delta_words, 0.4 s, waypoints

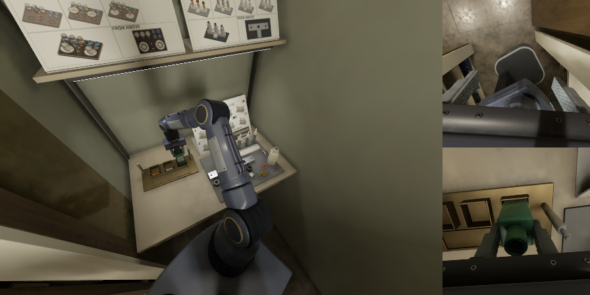R -249 670 550, 0 100 -1, 92 0 40, 46. L -411 390 -214, 0 100 0, -19 0 98, 110. Base. Head -45 48. Camera 780, 0 75 66, 100 0 0

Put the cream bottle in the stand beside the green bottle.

R right 1 down 2 tipaway 0 open 14 L right 0 cw 1 B500500500
